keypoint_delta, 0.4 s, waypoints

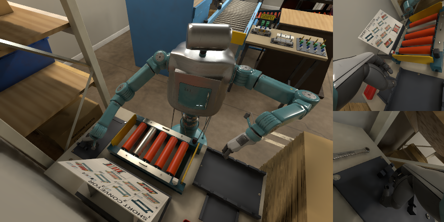R -474 941 511, -1 100 0, -96 -1 29, 13, tips 17 27 107, 18 66 108, 6 44 74. L 304 694 340, -1 100 0, 89 1 45, 20, tips 15 -29 125, 21 -64 125, 4 -64 125. Base. Camera 941, 1 76 65, 100 -1 0

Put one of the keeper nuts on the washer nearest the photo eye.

R500507500500500500500500500t500500500i499500500m500499500 L500500500t500500500i500500500m500500500 B500500500
